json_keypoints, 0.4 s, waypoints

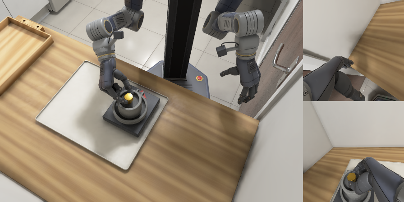R 535 -242 120, 33 65 -68, 89 -46 0, 10, tips 15 30 124, 15 66 125, 6 44 65, -10 41 58, -21 40 52. L 488 121 113, -16 -18 -97, -82 -52 23, 96, tips 15 11 123, 21 -104 125, 4 -104 126, -13 -105 122, -28 -103 103. Base. Camera 965 -160 834, -50 0 -87, -1 100 1
{"right": {"points": [495.1, -320.6, 202.0, 521.5, -235.3, 120.5, 548.5, -249.1, 120.4], "thumb": [14.6, 29.7, 123.7], "index": [14.8, 66.5, 125.4], "middle": [6.4, 43.7, 65.2], "ring": [-9.8, 40.7, 57.9], "little": [-21.4, 40.2, 52.4]}, "left": {"points": [506.8, 142.2, 230.1, 440.5, 90.5, 126.7, 535.9, 151.1, 100.3], "thumb": [15.1, 10.6, 123.2], "index": [21.3, -103.9, 124.8], "middle": [4.1, -104.0, 125.7], "ring": [-12.7, -104.6, 122.0], "little": [-28.2, -103.1, 102.9]}, "base": [0.0, 0.0, 0.000]}

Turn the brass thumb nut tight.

{"right": {"points": [481.9, -311.6, 201.7, 526.6, -235.1, 120.2, 542.6, -247.2, 120.1], "thumb": [20.2, 67.3, 105.1], "index": [23.9, 25.1, 103.8], "middle": [6.4, 44.7, 62.8], "ring": [-9.9, 40.9, 57.4], "little": [-21.5, 41.3, 51.2]}, "left": {"points": [506.7, 142.7, 230.1, 440.4, 91.1, 126.7, 535.7, 151.7, 100.3], "thumb": [15.0, 10.0, 124.1], "index": [21.3, -103.8, 125.2], "middle": [4.1, -103.8, 125.7], "ring": [-12.7, -104.4, 122.0], "little": [-28.2, -103.4, 103.2]}, "base": [-0.1, 0.0, 0.000]}
